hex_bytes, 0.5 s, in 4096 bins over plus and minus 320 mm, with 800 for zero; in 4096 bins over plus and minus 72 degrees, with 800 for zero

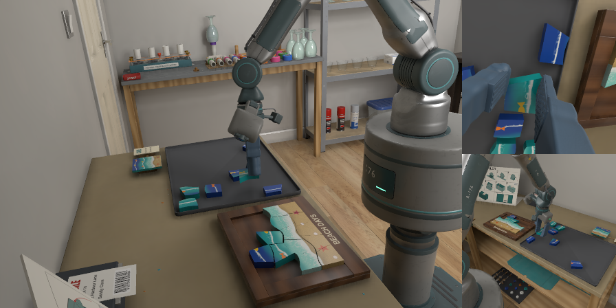R 26 449 911, 1 98 -21, 5 -21 -98, 34. Base. Camera 515, -3 40 92, 100 8 0

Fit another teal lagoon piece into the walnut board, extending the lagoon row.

828ACB8A380595D241A88800800800
